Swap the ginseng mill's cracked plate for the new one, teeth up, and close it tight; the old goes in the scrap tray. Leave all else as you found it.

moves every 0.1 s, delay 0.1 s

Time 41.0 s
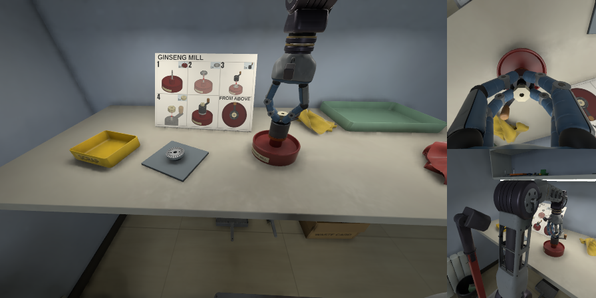C537 R545545350500600500406500533006t518488644i518510644m482520646r482479647e551472256

R510499500499436501500
R509499503500436500500
R508499504500441500500
R505498503500462500500
R502497502500484500500
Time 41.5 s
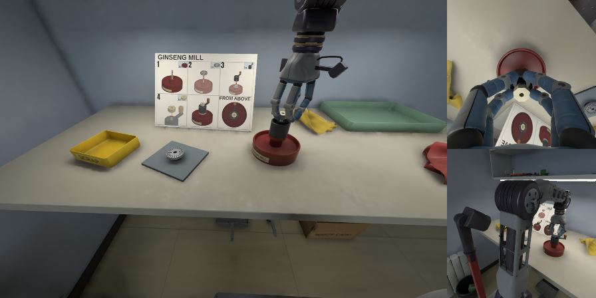C537 R549545351500600499425500434006t518488644i518510644m482521646r482479647e551472256

hold
hold
hold
R500490500
R497480499500503500500
R485477494500514500500
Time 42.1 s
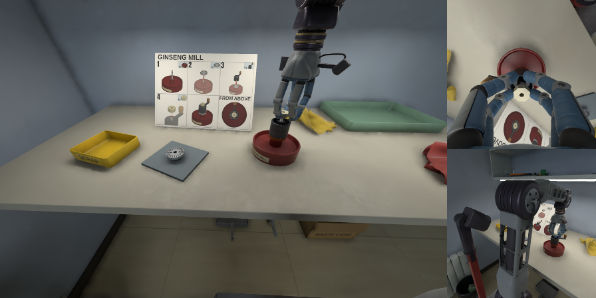C537 R550543351500600500430500429006t518488644i518510644m482521646r482479647e551472257

R471482489500526500500
R457491485500533500500
R448501483500536500500
R443510482500538500500
R444516483500541500500
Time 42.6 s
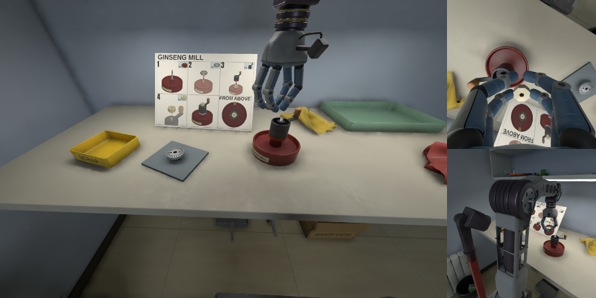C537 R536535346500600500409500459006t518488644i518510644m482521646r482479647e550472252

R450527486500544500500
R458538490500546500500
R471547494500544501500
R482553499500541501500
R491553501500537501500
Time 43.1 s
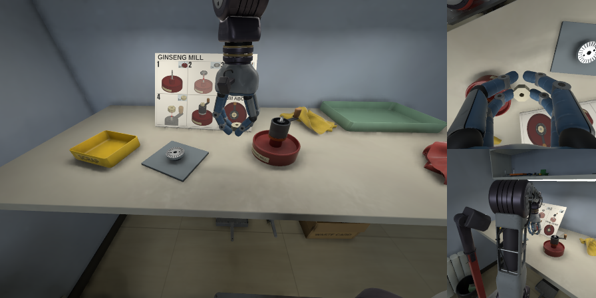C537 R510551339501600499408501540006t518488644i518510644m482521646r482479647e548472254

R495548502501532500500
R498536502501523500500
R499525502500514500500
R500517501500507501500
R500512500
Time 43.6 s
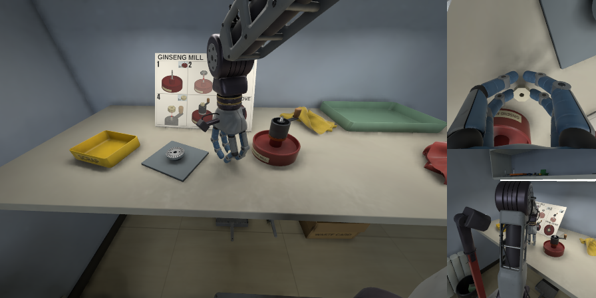C537 R507572340500600499438501578006t518488644i518510644m482521646r482479647e544473261

R500507500t500495501i500505501m500495499r500506498
R500502500500500500500t500487502i500514502m500504500r500497499
Rt500483502i500519503m500510501r500490500
Rt500486501i500516502m500510500r500489500
hold
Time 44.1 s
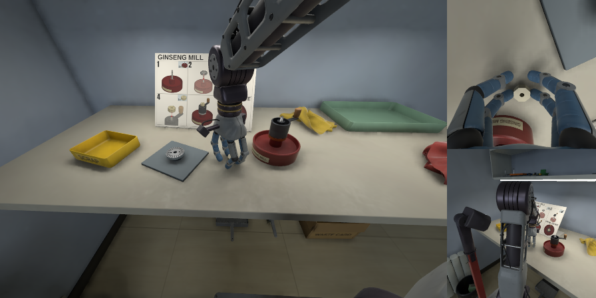C537 R507576340500600499440500580029t518476646i518521646m482524646r482477646e544473262

Rm500503500r500497500
R500498500500501500500
R500490500501503500500
R500479500502507499500t500498500i500503500m500502500r500498500
R500466500504522498500t500494500i500506500m500506500r500494500
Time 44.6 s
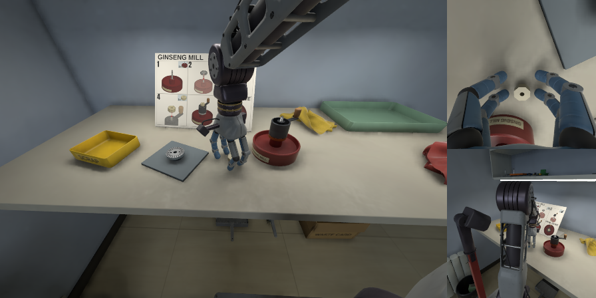C537 R507574340500600500441500581046t518469646i518530646m482531647r482469646e544473262

R499458500507539497500t500491500i500509500m500509500r500491500
R499452499510550497500t500490500i500510500m500510500r500490500
R500451499512553498500
R505454501513553500500
R510461503514553502500
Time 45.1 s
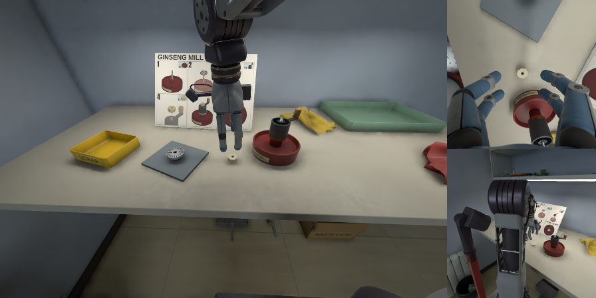C537 R507553340507599511503489599067t518458646i518541647m482541647r482459646e548472252

R517469505516553504500
R524476508517552506500
R532484511518551507500
R538492513518551509500
R543498514519550511500
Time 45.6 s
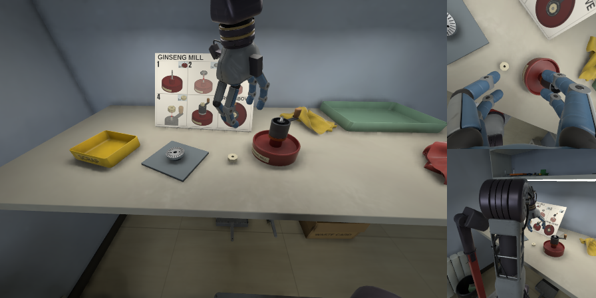C537 R517538343517595527581471551070t518457646i518542646m482542647r482458646e553471244

R546500515520549512500
R546501515521546512500
R542502514520542512500
R532502511516532510500
R522501508511522508500
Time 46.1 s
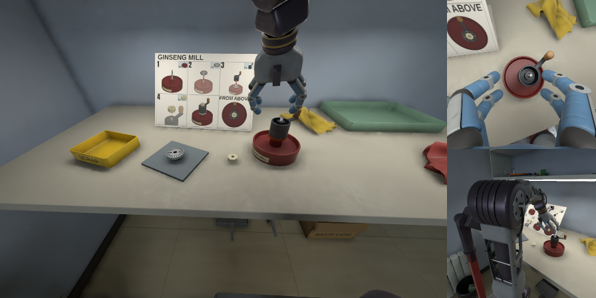C537 R540537351526588541593489466070t518457646i518542646m482542647r482457646e555472237

R511500504506511504500
R504500501503504501500
hold
hold
R500512500t500502500i500498500m500498500r500502500
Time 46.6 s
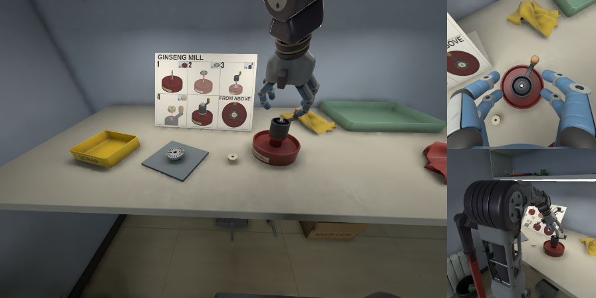C537 R546537353528585545585500447070t518457646i518542646m482542647r482457646e555472235

R500524500
R499535500t500508499i500489499m500489499r500511499
R499537499t500501500i500499500m500499500r500501500
R500532499t500503500i500497500m500498500r500503500
R500522500t500503500i500496500m500496500r500504500
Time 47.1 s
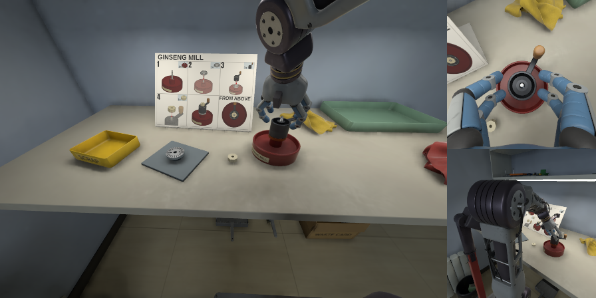C537 R546549353528585545585500447058t518462646i518536646m482536646r482464646e554472238

R500511500t500512499i500484498m500483498r500516498
R500504500t500501500i500498500m500498500r500502500
Rt500502501i500501501m500501501r500501501
Rt500504500i500493499m500493499r500507499
Rt500515497i500479495m500478495r500521495
